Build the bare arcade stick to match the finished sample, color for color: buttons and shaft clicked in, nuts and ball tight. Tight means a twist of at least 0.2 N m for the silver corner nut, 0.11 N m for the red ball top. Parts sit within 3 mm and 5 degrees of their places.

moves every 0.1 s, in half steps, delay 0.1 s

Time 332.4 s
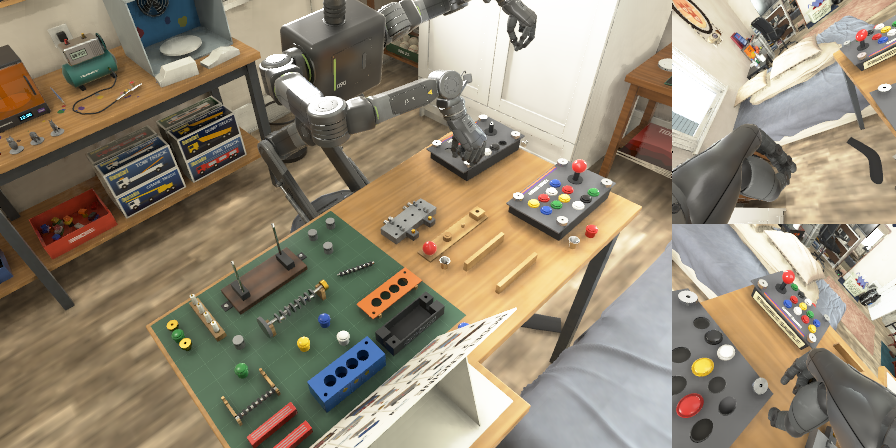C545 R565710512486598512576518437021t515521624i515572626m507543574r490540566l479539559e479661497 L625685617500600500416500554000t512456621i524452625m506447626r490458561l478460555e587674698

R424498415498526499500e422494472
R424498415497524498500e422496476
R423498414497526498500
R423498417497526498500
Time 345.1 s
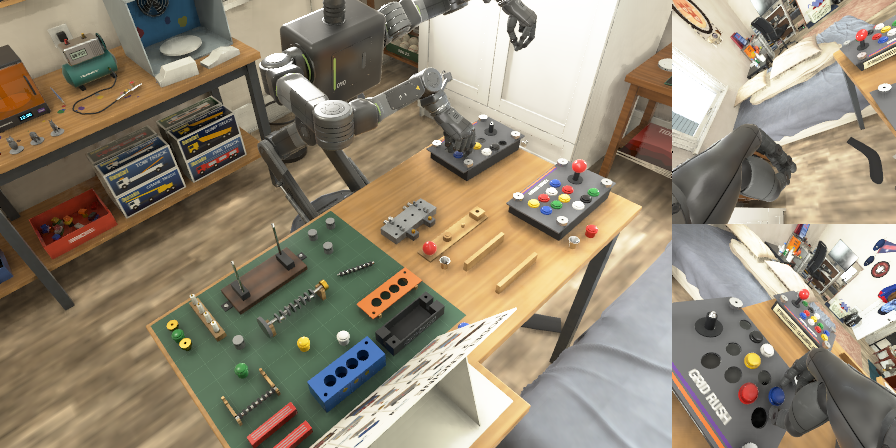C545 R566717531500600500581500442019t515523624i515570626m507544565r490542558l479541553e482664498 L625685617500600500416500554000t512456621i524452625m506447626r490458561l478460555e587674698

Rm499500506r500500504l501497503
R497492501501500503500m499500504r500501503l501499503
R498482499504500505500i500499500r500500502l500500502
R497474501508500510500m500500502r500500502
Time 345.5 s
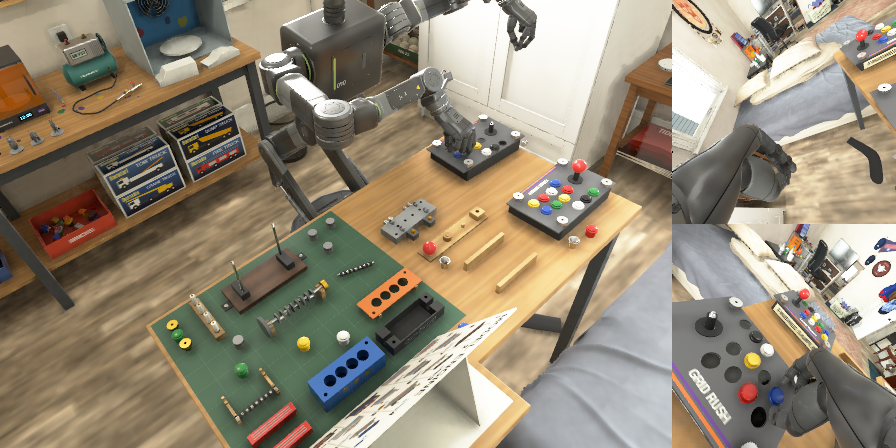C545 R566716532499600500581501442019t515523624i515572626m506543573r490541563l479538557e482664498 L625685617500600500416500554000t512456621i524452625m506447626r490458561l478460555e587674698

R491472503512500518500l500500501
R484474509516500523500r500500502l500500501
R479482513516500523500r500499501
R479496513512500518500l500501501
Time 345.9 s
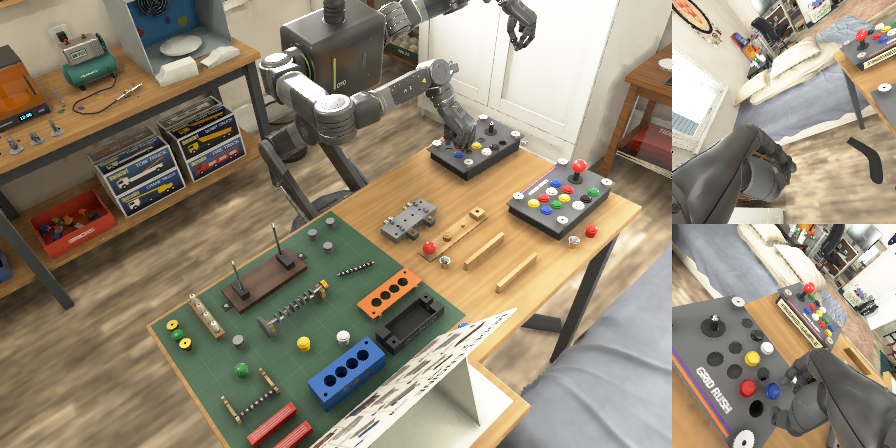C545 R564711533487599510580516442019t515523624i515571626m506543574r490541565l479538558e483661499 L625685617500600500416500554000t512456621i524452625m506447626r490458561l478460555e587674698

R484512509r500499501
R492518504l500501501e500504500
R494518501 Lm500503499
R497516501
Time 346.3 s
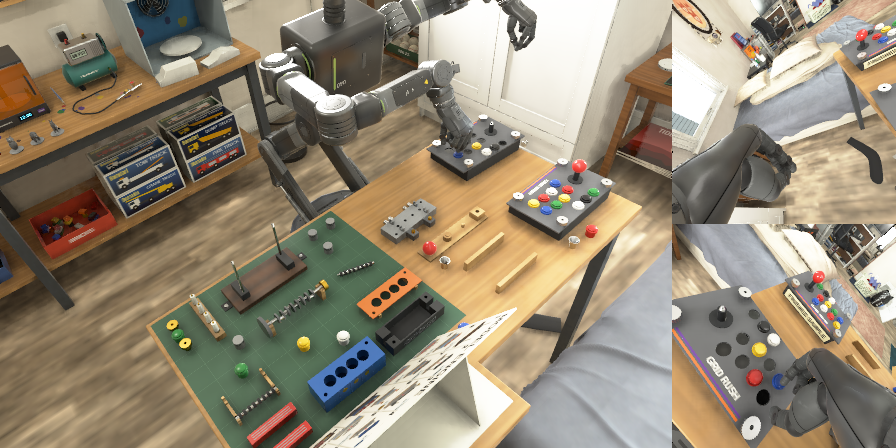C545 R562713534481597513579523443018t515523624i515570626m506543574r490540566l479539559e484662499 L625685617500600500416500554000t512456621i524452625m506447626r490458561l478460555e587674698

R496518499502500501500
R494516501i499502500
R494516501i499503500
R493516503
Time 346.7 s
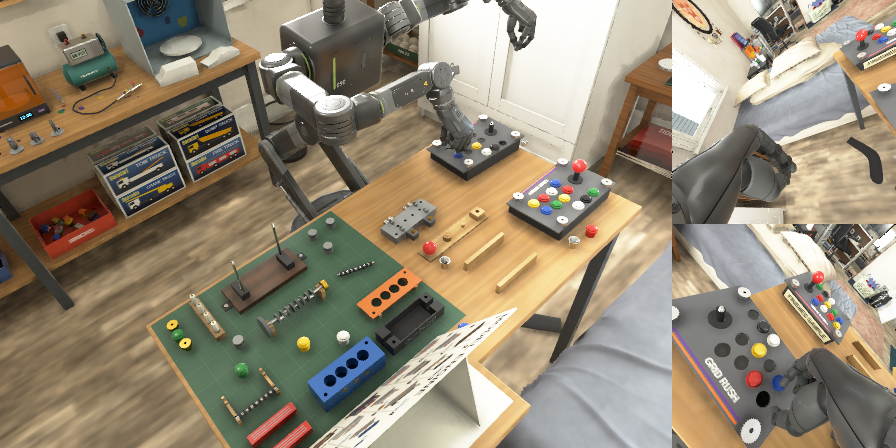C545 R562714534482598513579522443018t515523624i515568625m506543574r490540566l479539559e483662499 L625685618500600500416500554000t512456621i524452625m506447626r490458561l478460555e587674698

Ri499504501
Ri499505501
R493512503t500498500i499507502
R492500502i499508502
R491486496501502503500i500508502
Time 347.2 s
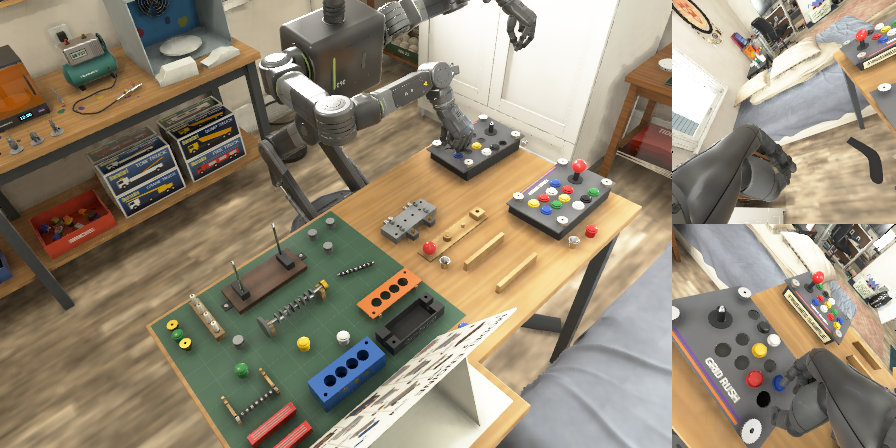C545 R562714534482598513579522443019t515522624i515569625m506544574r490540566l479539559e484662499 L625685618500600500416500554000t512456621i524452625m506447626r490458561l478460555e587674698

R486478471499508502500i500508501
R480472443500514500500i500502500
R471472418499516497500i500497499
R464474403499516497500i500496499e443488474
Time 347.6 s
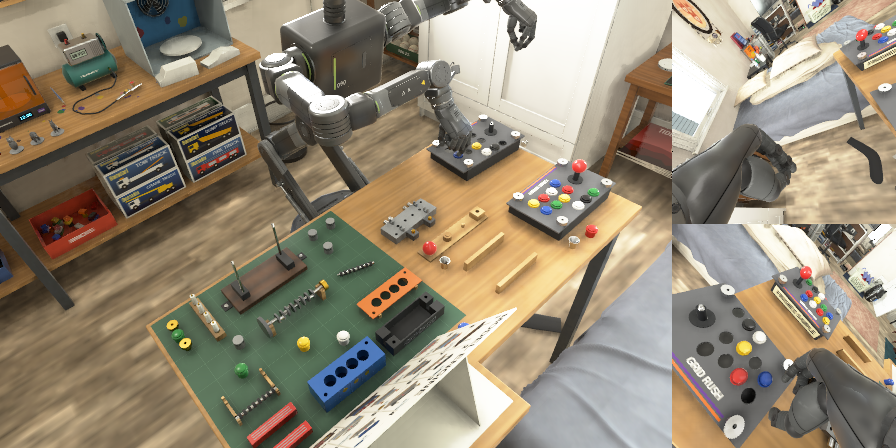C545 R559710527483597514575523438024t515521624i515576626m506544574r490540566l479539559e480661497 L625685617500600500416500554000t512456621i524452625m506447626r490458561l478460555e587674698

R461476397497516498500e437486475
R459478396497518498500i500498500e440488479
R455478398497516498500
R451480397498516499500
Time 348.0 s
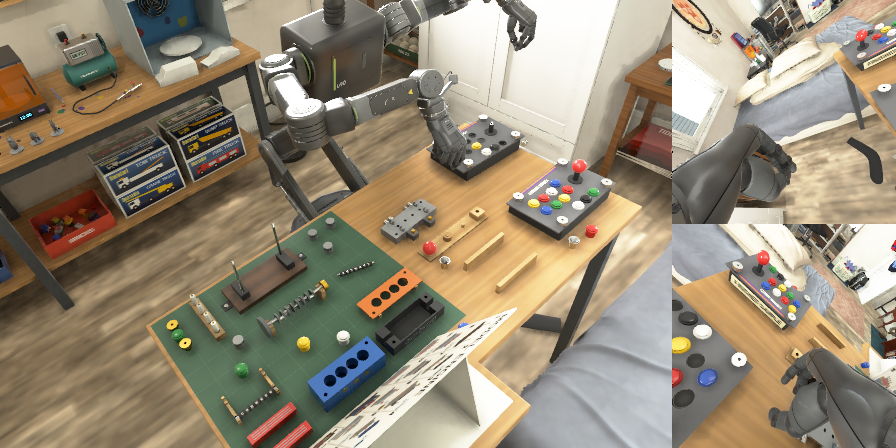C545 R552706506486598514568520429022t515521624i515573625m506543574r490540566l479539559e467658492 L625685617500600500416500554000t512456621i524452625m506447626r490458561l478460555e587674698

R448480398498516499500
R447480399497518498500
R443482402497518498500e445494492
R439482404497516498500e446490495
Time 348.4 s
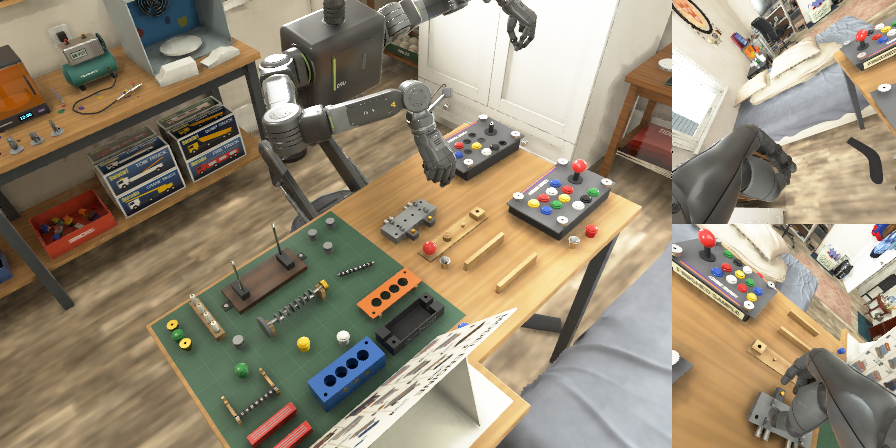C545 R542702485489598514559518422022t515521624i515573625m506543574r490540566l479539559e455658489 L625685617500600500416500554000t512456621i524452625m506447626r490458561l478460555e587674698

R437482407497516498500 Lm500502498
R433482409497516498500
R429484412497518498500 Lm500502499
R424486413496518499500
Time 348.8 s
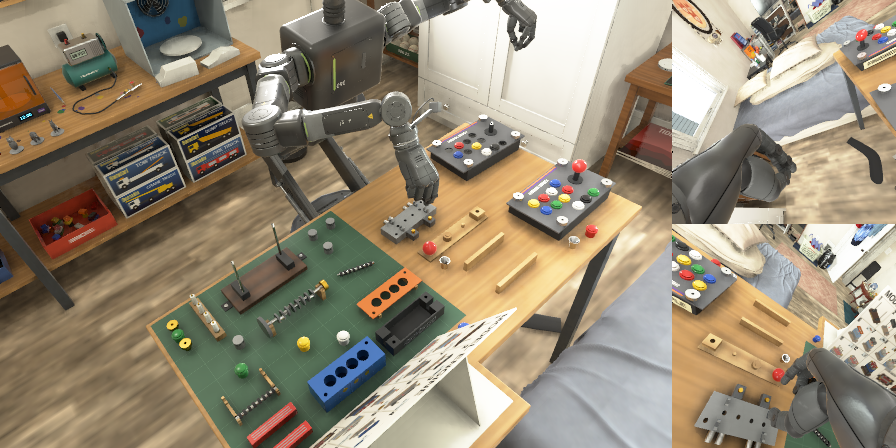C545 R529699466492599514550516415022t515521624i515573625m506543574r490540566l479539559e443658488 L625685617500600500416500554000t512456621i524452625m507447626r490458561l478460555e587674698

R420486418497516501500
R418486421498516499500e445496506
R413486425497516498500
R412488431497516498500
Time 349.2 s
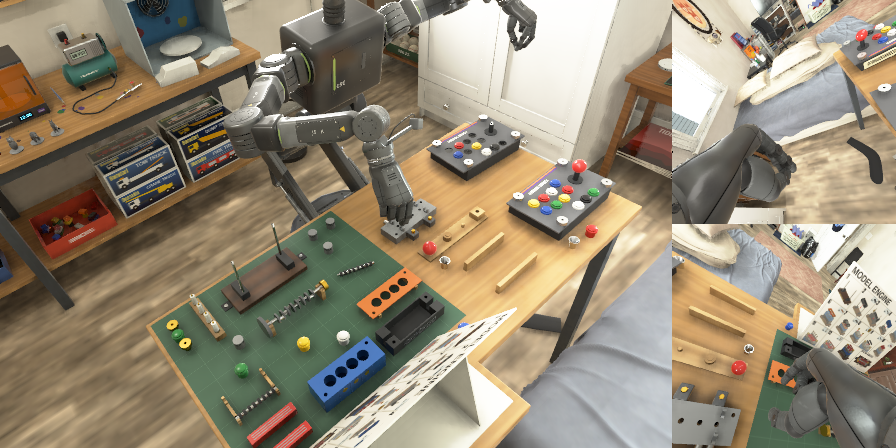C545 R513696449494599513540514409022t515521624i515573625m506543574r490540566l479539559e433658489 L625685617500600500416500554000t512456621i524452625m507447626r490458561l478460555e587674698

R409492434496518499500
R405492436496518499500
R400492440496516499500
R398492444497516501500e448500516
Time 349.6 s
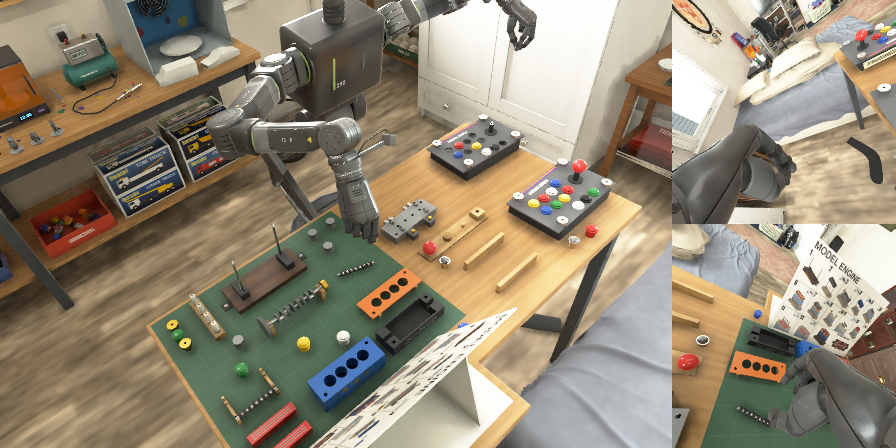C545 R495695436497599511529512405022t515521624i515573625m506543574r490540566l479539559e422659491 L625685617500600500416500554000t512456621i524452625m507447626r490458561l478460555e587674698

R398494448497518501500e454498515
R397496452497518501500e456502516
R395498456496516499500e451506520
R394498460496516499500
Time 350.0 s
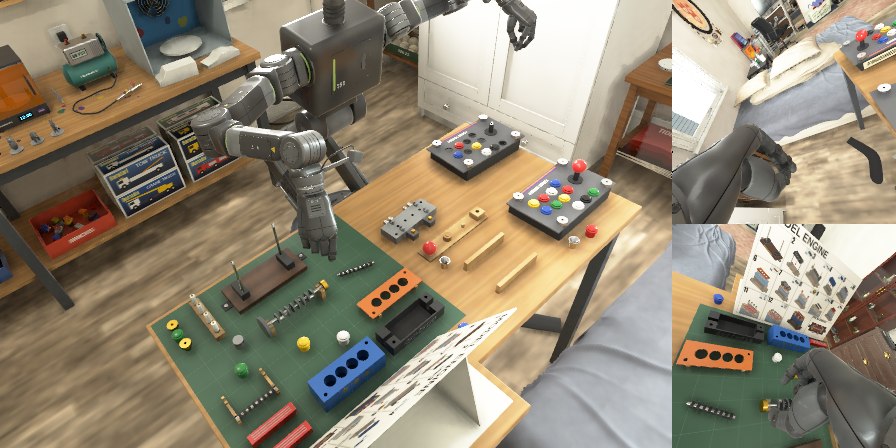C545 R474694425498600510517510402022t515521624i515573625m506543574r490540566l479539559e412659494 L625685617500600500416500554000t512456621i524452625m507447626r490458561l478460555e587674698

R392500463497516501500
R393500466498516499500
R390504467497518501500
R390506470496518499500
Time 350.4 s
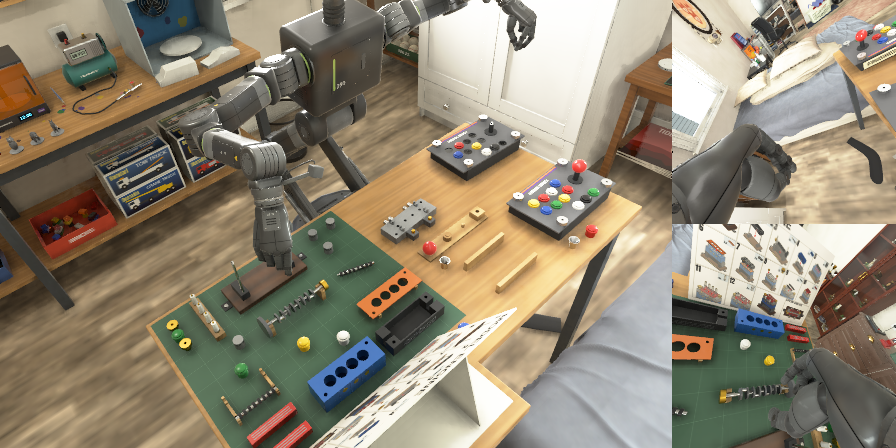C545 R452694418500600508506508401022t515521624i515573625m506543574r490540566l479539559e403661498 L625685617500600500416500554000t512456621i524452625m507447626r490458561l478460555e587674698

R391508472496518499500
R390510474497516501500
R392514473496516502500
R390518474496516502500
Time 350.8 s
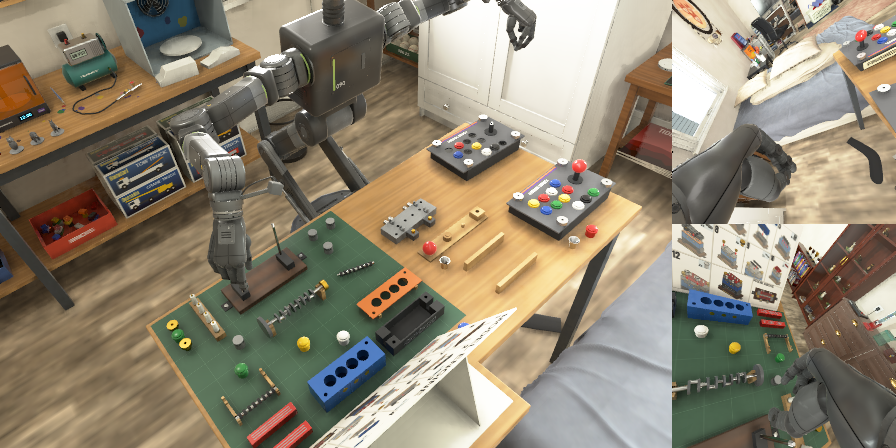C545 R430697412500600506494506400022t515521624i515573625m506543574r490540566l479539559e397663502 L625685617500600500416500554000t512456621i524452625m507447626r490458561l478460555e587674698

R394520475496516499500
R396524476497518501500
R399532475496518502500e493498503
R401538472496516502500
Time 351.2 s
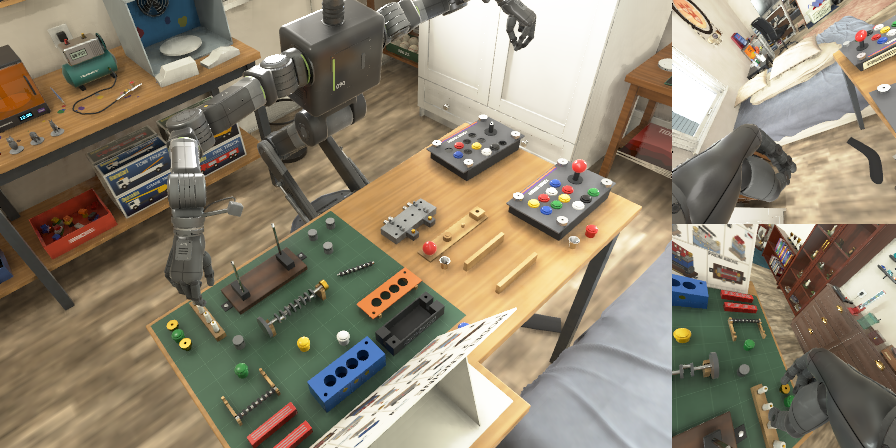C545 R408702406501600504482504402022t515521624i515573625m506543574r490540566l479539559e393664504 L624684617500600500416500554000t512456621i524452625m507447626r490458561l478460555e587674698

R414544471494516501500
R425550471496518502500
R449542475496518502500
R468532483496516502500
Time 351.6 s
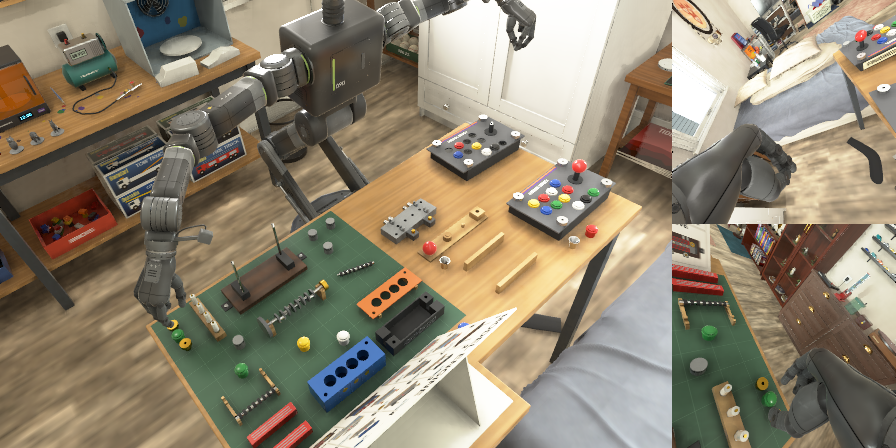C545 R390711400500600501470501405022t515521624i515573625m506543574r490540566l479539559e396665502 L624684617500600500416500554000t512456621i524452625m507447626r490458561l478460555e587674698

R487518491
hold
hold
hold
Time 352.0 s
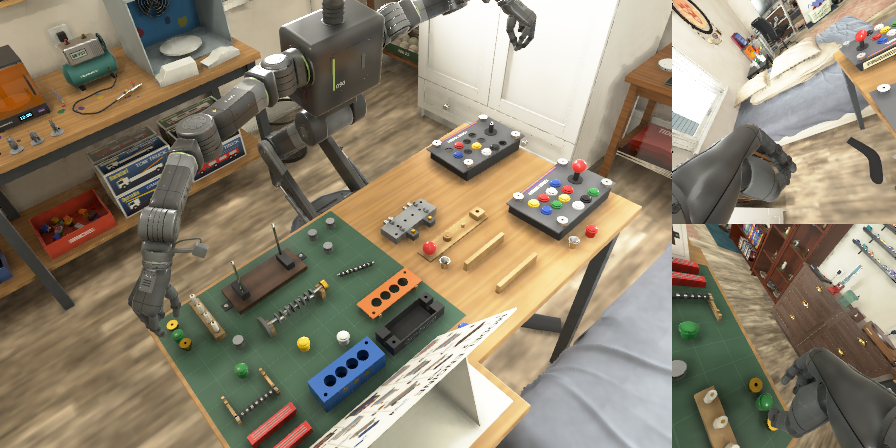C545 R387715399500600500465500406022t515521624i515573625m506543574r490540566l479539559e399666500 L625684617500600500416500554000t512456621i524452625m507447626r490458561l478460555e587674698

hold
hold
R504498501
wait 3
R501508503500502500500
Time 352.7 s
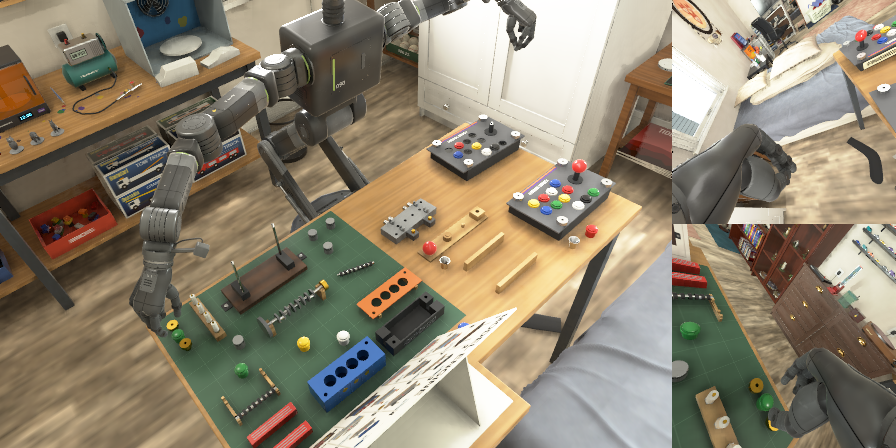C545 R388715398500600500465500406022t515521624i515573625m506543574r490540566l479539559e399666500 L625685617500600500416500554000t512456621i524452625m507447626r490458561l478460555e587674698

R499522504
R498534503
R499540502
R502538501
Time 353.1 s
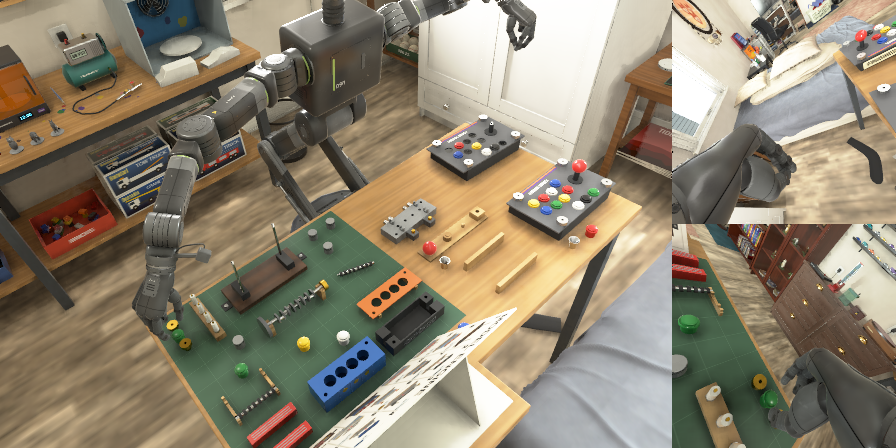C545 R387720399499600500464500407022t515521624i515573625m506543574r490540566l479539559e398668500 L625684617500600500416500554000t512456621i524452625m507447626r490458561l478460555e587674698

R501530503
R501518503
R502508501
hold
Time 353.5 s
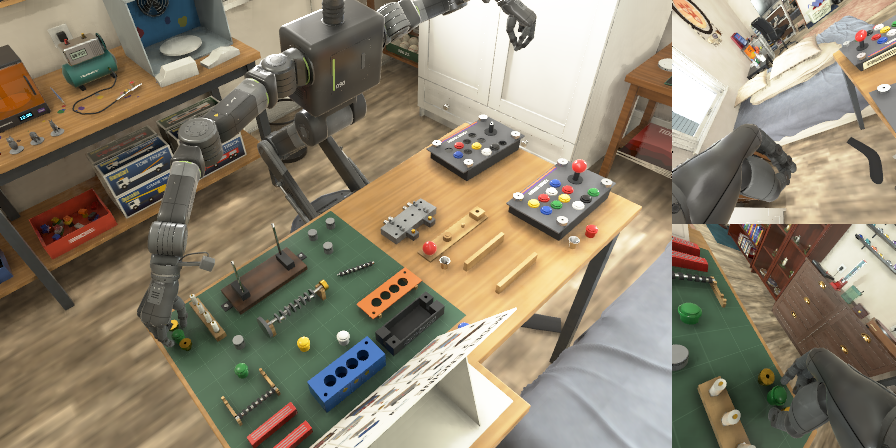C545 R388726399500600500464500407022t515521624i515573625m506543574r490540566l479539559e399670500 L625684617500600500416500554000t512456621i524452625m507447626r490458561l478460555e587674698

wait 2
Rt500504500i500495500
hold
Rt500504500i500495500
R500498500t500504500i500495500
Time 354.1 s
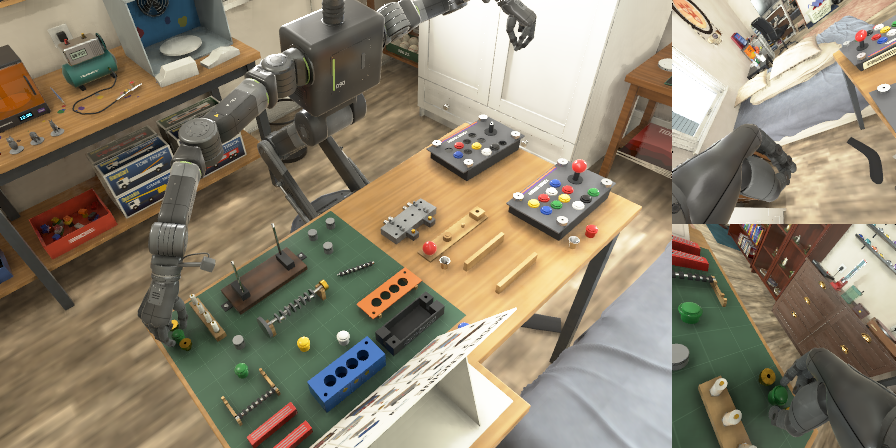C545 R388726399500600500464500407017t515524624i515569626m506543574r490540566l479539559e399670500 L625684617500600500416500554000t512456621i524452625m507447626r490458561l478460555e587674698

Rt500504500i500495500
Rt500504500i500494500
Rt500503499i500496499r500500499
Rt501507498i501493497m500500497r500500497l500500498
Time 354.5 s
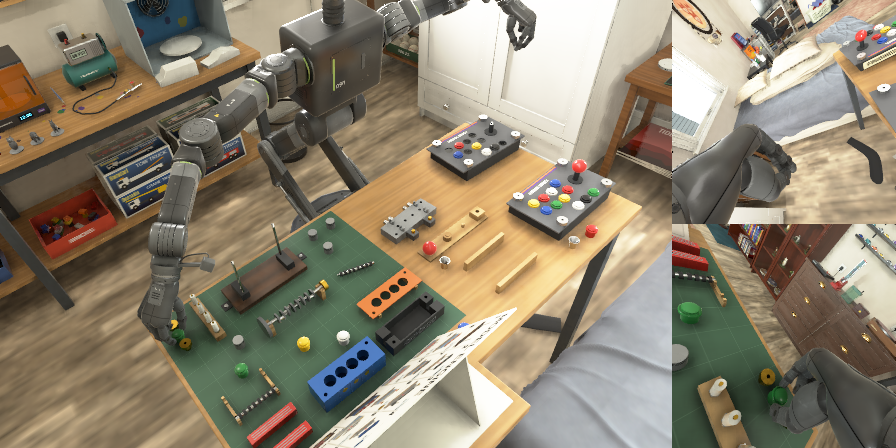C545 R388726399500600500464500407013t515526625i515565626m506543574r490540566l479539559e399670500 L625685617500600500416500554000t512456621i524452625m507447626r490458561l478460555e587674698

R502490501500498500500l501500497
R502476501500494500500t501509498i501492498m500500497r500500497
R511456505500490500500m500500497r500500497l501501498
R526438508500486500500m500500497r500500497l500500498
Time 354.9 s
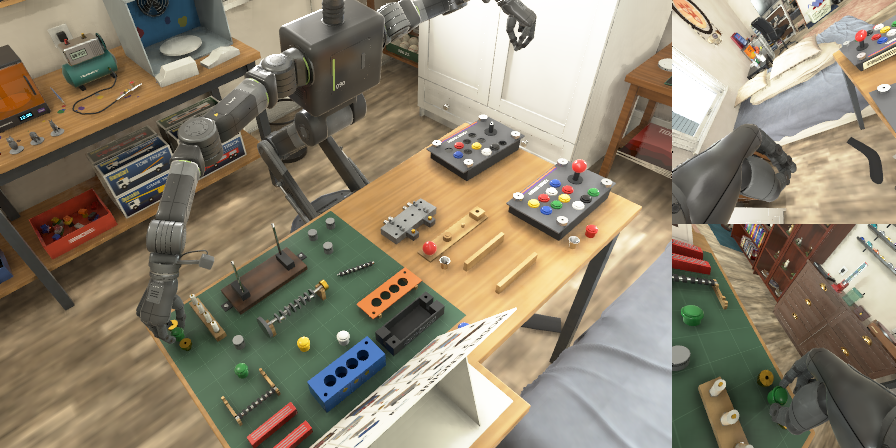C545 R388724399500600500467500406012t515527624i515565625m506544571r491540563l479539557e399670500 L625685617500600500416500554000t512456621i524452625m507447626r490458561l478460555e587674698

R549430514501484498500
R564434519500484500500m500500497r500500497l500500498
R578446524500482500500
R586456526500482500500m500500497r499501498l500501498
